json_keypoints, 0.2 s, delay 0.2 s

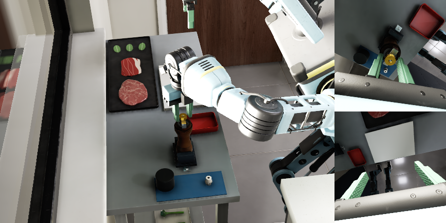R 465 -247 318, 1 0 -100, 0 -100 0, 110. L 536 122 181, 0 -1 -100, -95 -32 0, 33. Camera 656 1341 1235, -4 -76 -65, -99 10 -5
{"right": {"points": [464.1, -247.9, 438.3, 465.5, -182.5, 318.6, 465.3, -312.5, 318.0]}, "left": {"points": [535.9, 123.0, 300.7, 510.9, 113.7, 180.7, 561.2, 131.0, 180.7]}}

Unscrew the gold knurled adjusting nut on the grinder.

{"right": {"points": [463.9, -247.8, 438.6, 465.3, -182.3, 318.8, 465.2, -312.3, 318.3]}, "left": {"points": [536.6, 122.9, 300.9, 513.7, 136.8, 181.0, 558.4, 108.0, 180.9]}}
